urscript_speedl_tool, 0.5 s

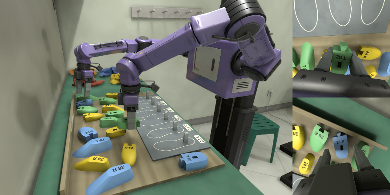R -330 338 871, -11 98 -14, -79 0 62, 61. L -52 341 578, 0 100 0, 8 0 -100, 44. Base. Camera 1249, 0 38 92, 100 -1 0

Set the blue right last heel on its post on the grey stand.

speedl(in_tool([0.000, 0.000, 0.000, 0.00, 0.00, 0.00]), a=5) # right
rq_move(90) # right
speedl(in_tool([0.071, -0.084, -0.003, 0.00, 0.01, 1.67]), a=5) # left
rq_move(164) # left
set_base([0.000, 0.000, 0.000])
